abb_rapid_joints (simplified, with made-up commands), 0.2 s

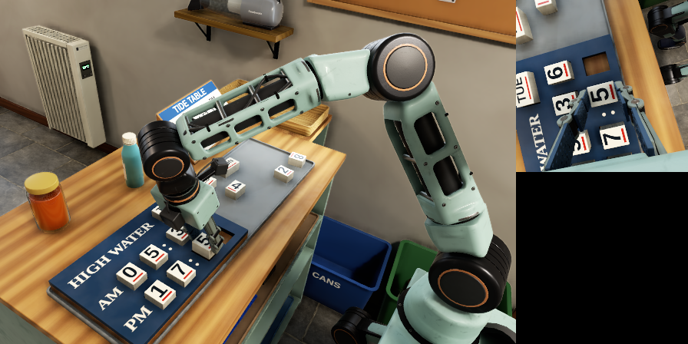R joints 1 34 47 93 -41 80 141, 473 175 76, 4 -35 -94, -99 -11 0, 45. Torso joints 121. Base. Camera 104 566 638, 45 -68 -58, -79 -60 9
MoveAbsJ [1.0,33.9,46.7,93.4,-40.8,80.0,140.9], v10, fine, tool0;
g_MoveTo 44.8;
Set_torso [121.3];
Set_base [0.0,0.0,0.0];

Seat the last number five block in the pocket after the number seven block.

MoveAbsJ [0.9,34.2,46.4,93.8,-41.1,79.4,141.0], v30, fine, tool0;
g_MoveTo 40.1;
Set_base [0.0,-0.2,0.0];
